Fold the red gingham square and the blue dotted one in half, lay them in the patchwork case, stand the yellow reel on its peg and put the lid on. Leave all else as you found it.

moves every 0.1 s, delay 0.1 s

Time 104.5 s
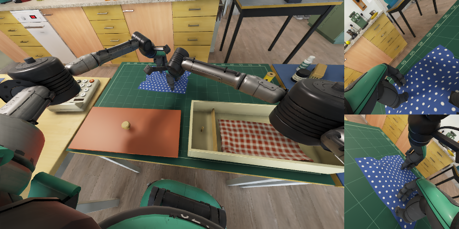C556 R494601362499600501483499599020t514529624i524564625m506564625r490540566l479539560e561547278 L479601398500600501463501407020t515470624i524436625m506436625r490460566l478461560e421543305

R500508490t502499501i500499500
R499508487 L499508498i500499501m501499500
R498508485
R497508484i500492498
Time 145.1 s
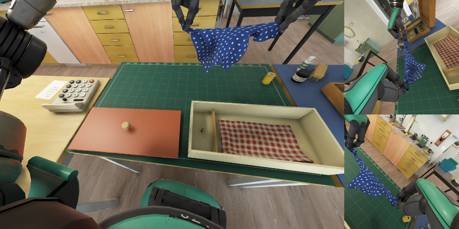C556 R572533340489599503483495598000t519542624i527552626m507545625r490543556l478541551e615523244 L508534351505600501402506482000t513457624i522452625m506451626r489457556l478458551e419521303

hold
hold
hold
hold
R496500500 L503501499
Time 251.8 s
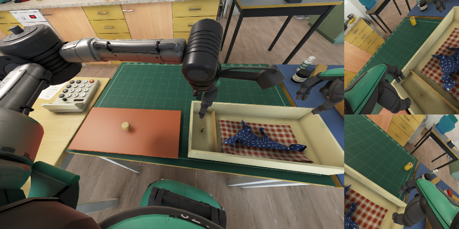C556 R603575308497598483516518597050t515514624i523579625m506579625r490540566l479539559e625538209 L520576307495598484455483412050t515485624i524421625m506421625r490460566l479461560e430529307

R511501538505501499500 L454501523503517498500
R512500538505502499500 L454500523503516498500
R512500538505502498500 L454501522503516498500
R511501537504502498500e489505536 L452500517504516497500
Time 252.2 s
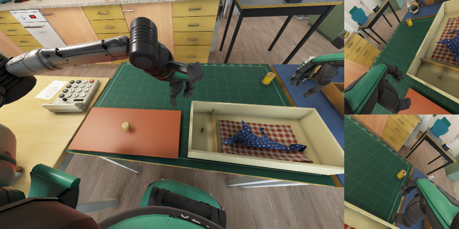C556 R608575325498599489518512598050t515514624i523579625m506579625r490540566l479539559e623543222 L501576317495599489435488425050t515485624i524421625m506421625r490460566l479461560e404532296

R511501537504501499500 L450501511503516498500e459497459
R511500538505501499500 L448500503503515498500
R511500537505501499500 L446499496503514498500
R511501537504502499500 L444501489503514498500
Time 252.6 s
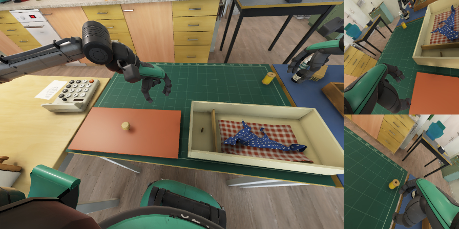C556 R613575342499600494520507598050t515514624i523579625m506579625r490540566l479539559e619544235 L480576320497600495419495441050t515485624i524421625m506421625r490460566l479461560e385531277

R512500536504502499500 L444501487502514499500
R511501533504501499500 L449501488502512499500
R509501528503501499500 L457500489502510499500
R506500520503501499500 L468501491501508499500
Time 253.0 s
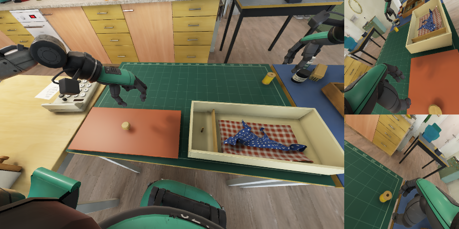C556 R617575357499600498521503598050t515514624i523579625m506579625r490540566l479539559e611543248 L459576316499600500410499456050t515485624i524421625m506421625r490460566l479461560e375528252

R504500511 L479501494500505500500
R503500504 L489501497e501504504
L496500498500501500500
hold
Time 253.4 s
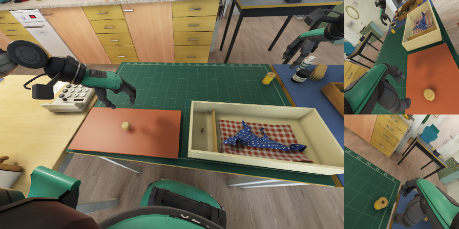C556 R619575362499600499522501598050t515514624i523579625m506579625r490540566l479539559e607542254 L451576314500600500408500462050t515485624i524421625m506421625r490460566l479461560e373528242

hold
B500499501
B496494509
B490484523
B486477533
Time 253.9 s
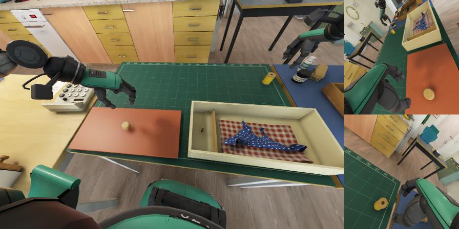C556 R619575362500600500522501598050t515514624i523579625m506579625r490540566l479539559e607542253 L451576314500600500407500462050t515485624i524421625m506421625r490460566l479461560e373528241

B486477531
R501500496 B491487518
hold
L497504503499500500500
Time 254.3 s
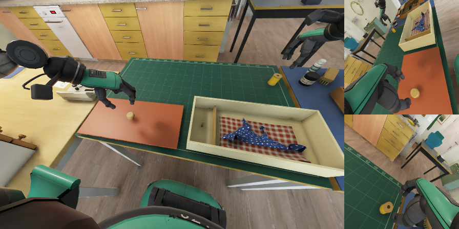C556 R619575363499600500522500598050t515514624i523579625m506579625r490540566l479539559e606542255 L451575315500600501407500462050t515485624i524421625m506421625r490460566l479461560e372528243

R496501502500500499500
L500499498
hold
hold
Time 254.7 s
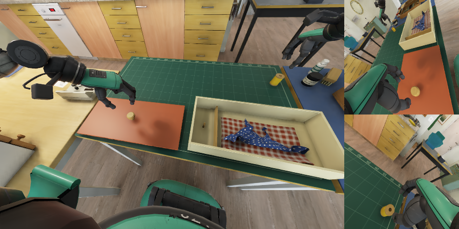C556 R619575362500600500522500598050t515514624i523579625m506579625r490540566l479539559e607542253 L451576314500600500407500462050t515485624i524421625m506421625r490460566l479461560e373528241

hold
hold
hold
hold
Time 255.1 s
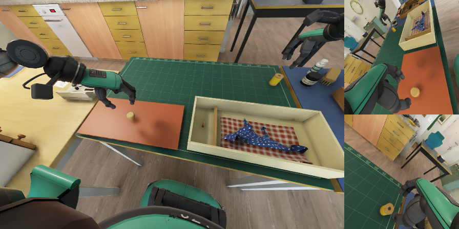C556 R619575362500600500522500598050t515514624i523579625m506579625r490540566l479539559e607542253 L451576314500600500407500462050t515485624i524421625m506421625r490460566l479461560e373528242

R499504497 L500504498
R499509496 L500510498
R499515495 L500517497
R499520495 L500522496
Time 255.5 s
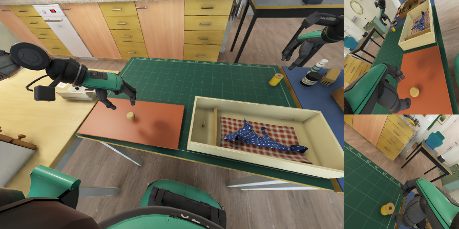C556 R619577362500600500522500598050t515514624i523579625m506579625r490540566l479539559e607543253 L452578314500600500407500462050t515485624i524421625m506421625r490460566l479461560e373528242

R498525495 L500526495
R499526495 L500527496
R499523496 L499525497
R499519497 L499520498
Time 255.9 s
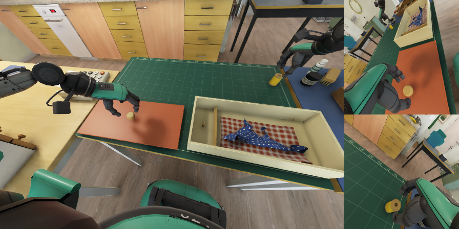C556 R618587361500600500522500598050t515514624i523579625m506579625r490540566l479539559e608547251 L452588313500600500407500462050t515485624i524421625m506421625r490460566l479461560e373527242

R499513498 L499513499
R499508497 L500508499
R499503498 L500504499
hold
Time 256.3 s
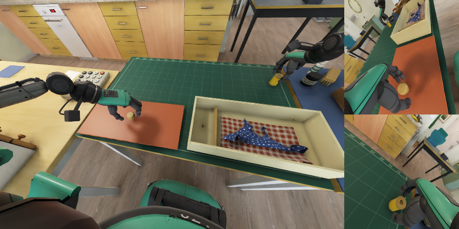C556 R618593361500600500522500598050t515514624i523579625m506579625r490540566l479539559e608550250 L452594313500600500407500462050t515485624i524421625m506421625r490460566l479461560e373527243

R499500498
hold
Rt500504500i500498500m500497500 Lt500497500i500502500m500502500
Rt500506500i500496500m500495500 Lt500494500i500505500m500505500
Ri500496500m500495500
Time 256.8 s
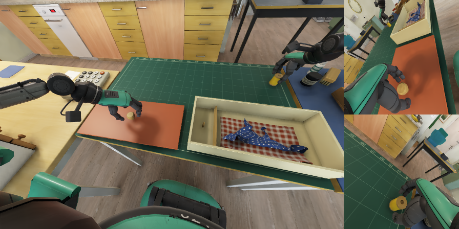C556 R618593361500600500522500598049t515515624i523579625m506578625r490540566l479539559e608550250 L452594313500600500407500462049t515485624i524421625m506421625r490460566l479461560e373527243

Rt500504500i500496500m500495500 Lt500496500i500504500m500505500
Rt500504500i500496500m500495500 Lt500497500i500504500m500505500
Ri500496500m500495500 Lt500497500i500504500m500505500
Rt500504500i500496500m500495500 Lt500497500i500504500m500505500
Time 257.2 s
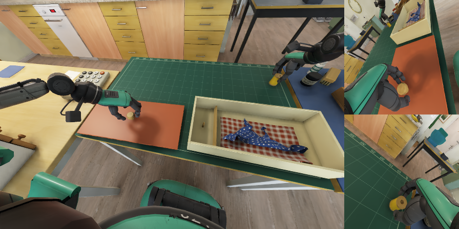C556 R618593361500600500522500598036t515521624i523574625m506572625r490540566l479539559e608550250 L452594313500600500407500462036t515479624i524427625m506428625r490460566l479461560e373527243

Rt500504500i500496500m500495500 Lt500497500i500504500m500499500
Rt500504500i500496500m500499500 Lt500497500i500504500m500499500
Rt500499500i500496501 Lt500496500i500504500
Ri500496501 Lt500496500i500504500
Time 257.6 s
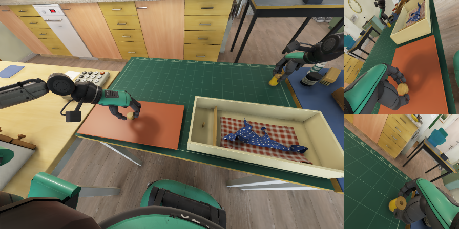C556 R618593361500600500522500598029t515524625i523568625m506568626r490540566l479539559e608550250 L452594313500600500407500462030t515475624i524432625m506429625r490460566l479461560e373527243

Rt500504499i500499500m500497499 Lt500496500i500499500
Rt501514497i500497498m500494498r500501498l500501499 Lt500496500
Rt502521495i499494498m500491497r500500497l501500497 Lt500496499i499503499m500503499r500500499
Rt502521494i499492497m500490496r500500497l501500497 Lt500493498i499506499m500505498r500500497l500500497
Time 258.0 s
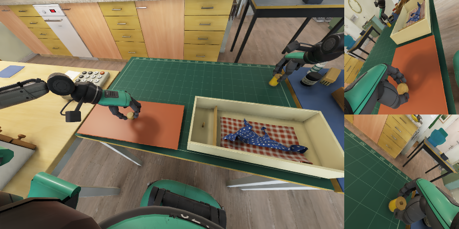C556 R618593361500600500522500598027t515525624i524567625m506568625r490540565l479539559e608550250 L452594313500600500407500462027t515472624i524433625m506428625r490460566l479461560e373527243

Ri499491497m499489496r500500497l501501497 Lt500492497m500506498
Rr500500497l501500497 Lt501490497i499506499r500500497l501500497
Rt501516496i499493499m499490497r500500497l500500498 Lt501488497m500506499r500500497l501499498
Rt501513497i499494499m500492497r500500497l500500498 Lr500500497l501499498
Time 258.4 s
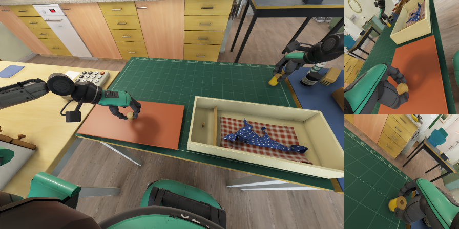C556 R618593361500600500522500598025t516527624i524566625m506568625r490540561l479540555e608550250 L452594313500600500407500462024t515471624i524435625m506430625r490460563l479461557e373527243

Rr500501497l500500498 Lt501487496i499506498m500507498r500500497l500500498
Rl500501498 Lt501486496i499507498r500500497l500500498
R499499498r500501498 Lm500508497l500500498
R498493497 Lt501485496r500499498l500499498
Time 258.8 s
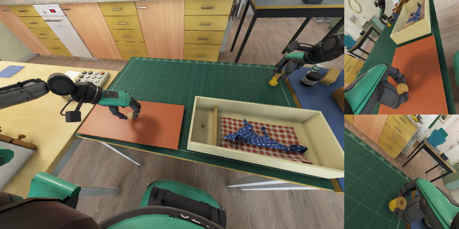C556 R618593361500600500522500598026t516526624i524566625m506567625r490541558l479540552e608550250 L452594313500600500407500462023t515471624i524435625m506430625r491460559l479460554e373527243

R496486496
R492475494r499501499l500501499 Li499508498r499499499l500499499
R487467492 Lt501484495r499499499l500499499
R480464487e504488499 Lm500509497
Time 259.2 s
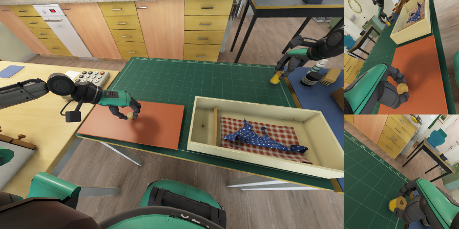C556 R617588360500600500522500598026t516526624i524566625m506567625r490541557l479541552e609549249 L452594313500600500407500462023t515471624i524435625m506430625r490459557l479459552e373527243

R473466483 Lt501483495r500499499
R464475478t501516496i499493498m500491497r500501500
R457485474t501518495i499492498m500490497 Li498508498m499509497r500498499
R453493471t501520494i499491497m500489496 Lt501482494
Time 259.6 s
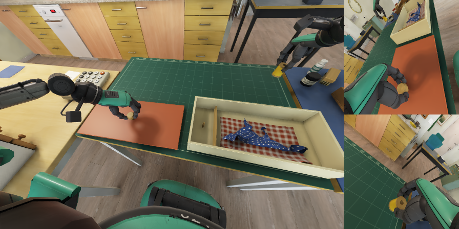C556 R606574354501600500522499598026t516526624i524566625m506567625r490542556l478541551e613545245 L452594313500600500407500462023t515471624i525436625m507430625r490458556l478458551e373527244

R450496470
R448498470500499501500 Lm500510497
R448498469i498492498
R449498469e497502504
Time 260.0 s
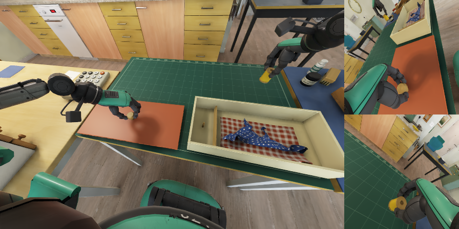C556 R586572342501600501522499598025t515526624i524566625m507567625r490543556l478541551e615547240 L452594313500600500407500462022t515470624i524436625m506430625r490457556l478458551e373527243

R449499469499500501500e495501508
R448500470
R448501469
R448502469
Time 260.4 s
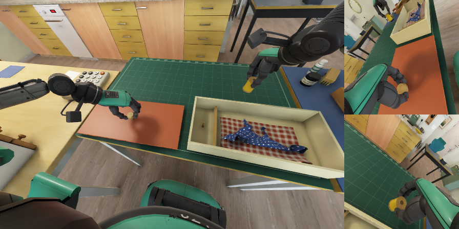C556 R565571329500600501522499598025t515526624i523566625m507567625r490543556l478541551e614548241 L452594313500600500407500462022t515470624i524436625m506430625r490457556l478458551e373527244

R448503469
R449504470
R450504470e479506524
R455504473e479505523
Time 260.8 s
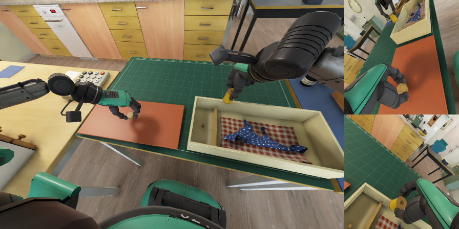C556 R544572317500600501522499598025t515526624i523566625m507567625r490543556l478541551e608551249 L452594313500600500407500462022t515470624i524436625m506430625r490457556l478458551e373527243

R462503477e479505521
R472502483e484504515
R482501489e491498510
R491501494500500501500t502516496i499493498m499490497r500501499e497496504
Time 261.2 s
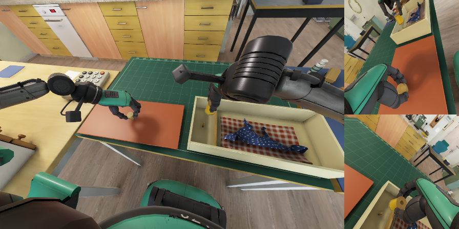C556 R528574307501600500522499598025t515526624i523566625m507567625r490543556l478541551e600552258 L452594313500600500407500462022t515470624i524436625m506430625r490457556l478458551e373527243

Rt502513497i499495499m499492497
hold
Rm500492497
hold
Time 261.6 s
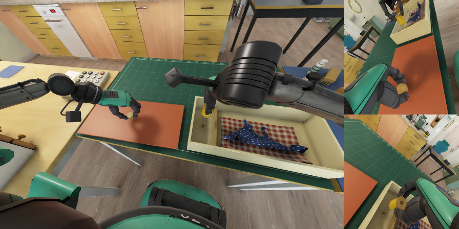C556 R525574306500600501522500598026t516526624i523567625m506567625r490543556l478541551e599551259 L452594313500600500407500462022t515470624i524436625m506430625r490457556l478458551e373527243

hold
R499503497
R499506495
R498510493
R498513492
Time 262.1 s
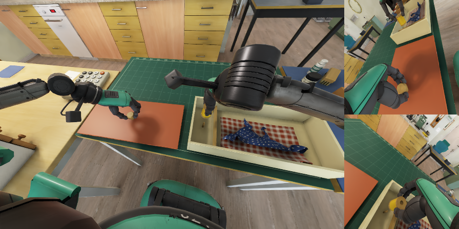C556 R525575305500600500522500598026t516526624i523567625m506567625r490543556l478541551e599552258 L452594313500600500407500462022t515470624i524436625m506430625r490457556l478458551e373527243

R498514493
R498513494
R499510496t500514496
R499507498
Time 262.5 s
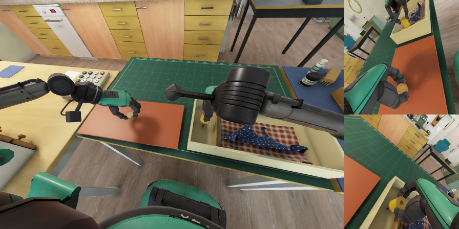C556 R525580303500600500522500598026t516526624i523567625m506567625r490543556l478541551e599555257 L452594313500600500407500462022t515470624i524436625m506430625r490457556l478458551e373527243

hold
hold
hold
R500501499
R500504499
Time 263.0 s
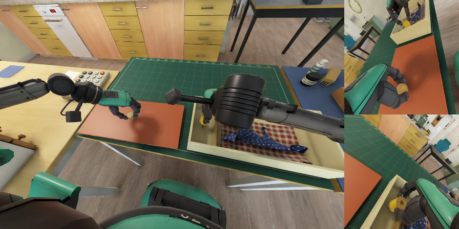C556 R524582303500600500522500598026t515526624i523567625m506567625r490543556l478541551e599555256 L452594313500600500407500462022t515470624i524436625m506430625r490457556l478458551e373527243

R500506498
R500506498
R500506499
R500506499
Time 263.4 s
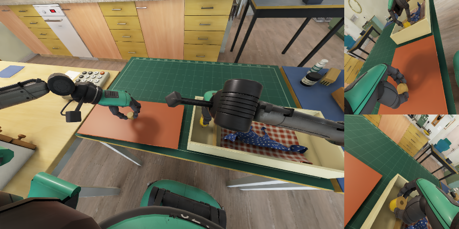C556 R525584303500600500522500598026t515526624i523567625m506567625r490543556l478541551e600556256 L452594313500600500407500462022t515470624i524436625m506430625r490457556l478458551e373527243

R499506499
R499506498
R500507499t500513497
R500507499
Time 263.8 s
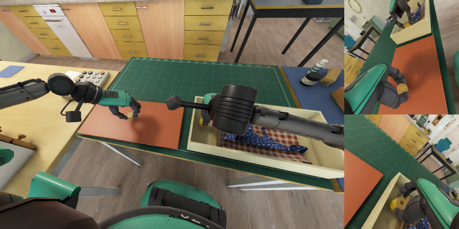C556 R524587303500600500522500598026t515526624i523567625m506567625r490543556l478541551e600557255 L452594313500600500407500462022t515470624i524436625m506430625r490457556l478458551e373527243

R500506499
R500506498
R500506499
R499506499 Li498509497
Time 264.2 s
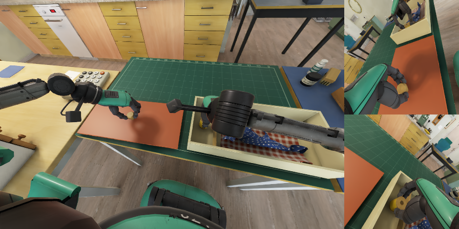C556 R525590303500600500522500598026t515526624i523566625m506567625r490543556l478541551e600558254 L452594313500600500407500462022t515470624i524436625m506430625r490457556l478458551e373527243

R499506499
R499506498
R500506498e502499499
R500505499
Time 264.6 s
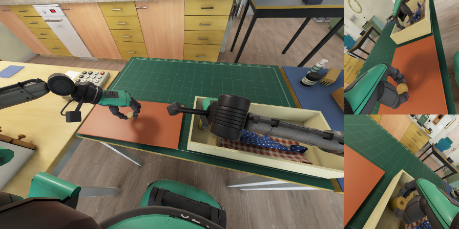C556 R525592303500600500522500598026t515526624i523566625m506567625r490543556l478541551e600559253 L452594313500600500407500462022t515471624i524436625m506431625r490457556l478458551e373527243

Rt500515496i500494498
R500500499t500518496i499492498m500490497
Ri499493498
Rt501518495
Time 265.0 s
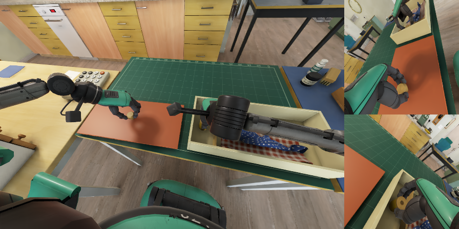C556 R525592303500600500522500598025t515526624i523566625m506567625r490543556l478541551e600559254 L452594313500600500407500462022t515471624i524436625m506431625r490457556l478458551e373527243

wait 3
Rt501510498i500496499m500494498
Rt500501500i500499500m500499500
Rt500499500i500501500m500501500
Rt500499500i500502500m500502500
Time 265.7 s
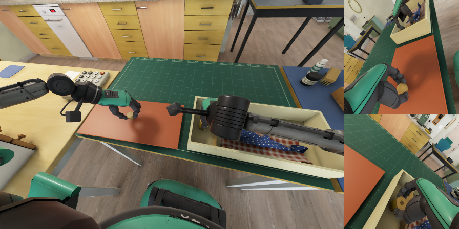C556 R525592303500600500522500598027t515525625i524566625m506568626r490543556l478541551e600559254 L452594313500600500407500462022t515471624i524436625m506431625r490457556l478458551e373527243

Rt500499500i500502500m500502500
Rt500498500i500503500m500503500
Rt500493500i500508500m500507500r500499502l500499502
Rt500493500i500508500m500507500r500498506l501498505
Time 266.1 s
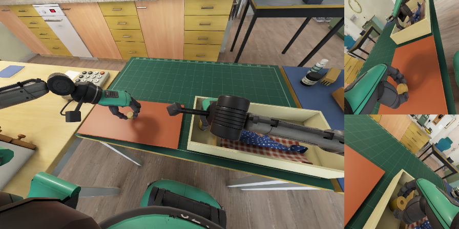C556 R525592303500600500522500598033t515523625i524570625m506571626r490543556l478541551e600559254 L452594313500600500407500462022t515471624i524436625m506431625r490457556l478458551e373527243

Rr500499504l500499504
Rr500497504
Ri500501500r500498504l500500502
hold
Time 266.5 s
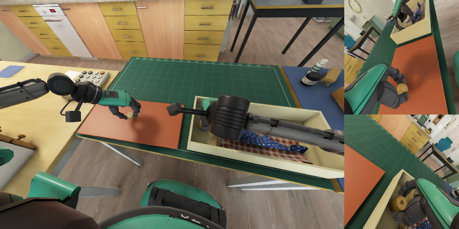C556 R525592303500600500522500598045t515517625i524577625m506577626r490540562l478540555e600559254 L452594313500600500407500462022t515471624i524436625m506431625r490457556l478458551e373527243

Rr500500502
Rr500500502l500500502
hold
Rr500501501
Rr500501501l501500501
R500497499 L500497499
R500492499 L500492499
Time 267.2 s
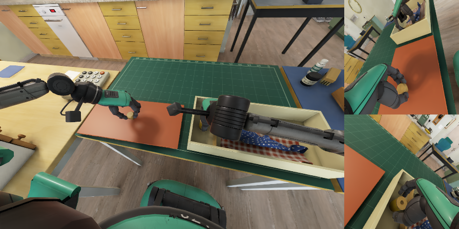C556 R525592303500600500522500598046t515516625i524577625m506577626r490540566l478540559e600559254 L452594313500600500407500462022t515471624i524436625m506431625r490457556l478458551e373527243

R500483498 L500481499
R500472498 L500469499
R501463500 L502459498
R505459502e503476508 L506456498
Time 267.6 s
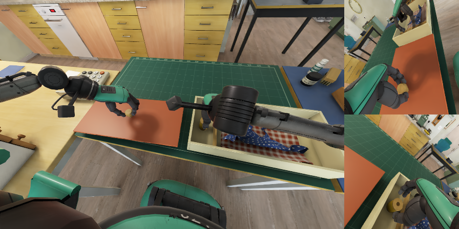C556 R525585303500600501522500598046t515516625i524577625m506577626r490540566l479540559e600556255 L452587313500600500407500462022t515471624i524436625m506431625r490457556l478458551e373527242

R513461505500499500500e511468502 L514460497
R522469509e517474493 L525470494
R531480513499498500500 L537481492500501500500
R539488517499498499500 L547490491
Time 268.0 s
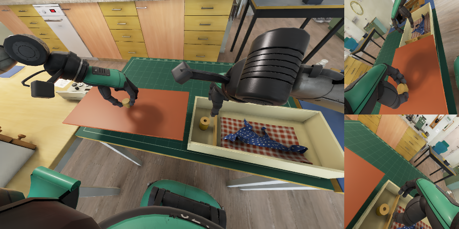C556 R530569305500600501521499598046t515516625i524577625m506577626r490540566l479540559e604546256 L458572312500600500407500462022t515471624i524436625m506431625r490457556l478458551e374527245

R544493519500497499500 L552497490
R546495519 L554499489
R546495519501498500500 L554499489501501499500
R546495520501497500500 L554499489e535505559
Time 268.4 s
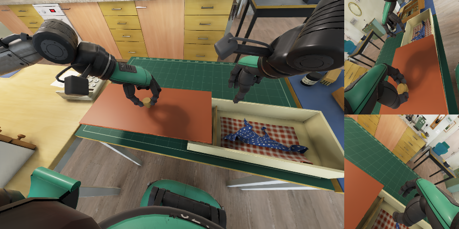C556 R547565313500600500517500598046t515516625i524577625m506577626r490540566l479540559e613543246 L479569308499600500407499463022t515471624i524436625m506431625r490457556l478458551e379529265

R546496520500497500500 L554499489500501499500e541503557
R546496519500498500500 L554498489e548503554
R545496519500498500500 L555499489e551503549
R545495520501498500500 L555499489501501499500e554501542
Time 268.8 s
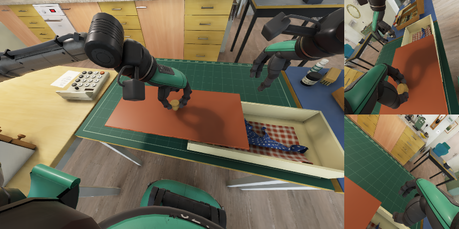C556 R566563322500600499513501599046t515516625i524577625m506577626r490540566l479540559e618541236 L501569304499600500406499465022t515471624i524436625m506430625r490457556l478458551e394531288

R545495519501498499500 L554499488e557500536
R543495518500498499500 L554499488e558500530
R539496516500498500500 L554500489500501500500e559501524
R531496513501498500500 L554500489e559500518
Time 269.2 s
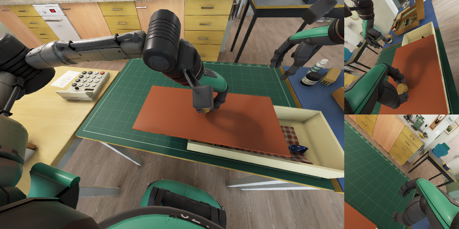C556 R585561331500600499510501599046t515516625i524577625m506577626r490540566l479540559e620540233 L524570300499600500406500466022t515471624i524436625m506430625r490457556l478458551e417530303

R521498508 L554502488e558501512
R511499504e496504509 L553502489e556502507
R504498501 L550502490e552502502
R501501499 L544504491e545503499
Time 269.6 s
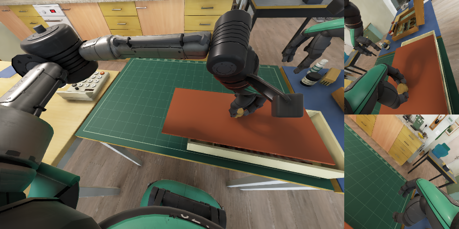C556 R595560336500600500508500600046t515516625i524577625m506577626r490540566l479540559e620540233 L547571297499600500406499466022t515471624i524436625m506430625r490457556l478458551e442530309

L536502492e535502497
L525501494e523502497
L514500497e513502498
Le503503500
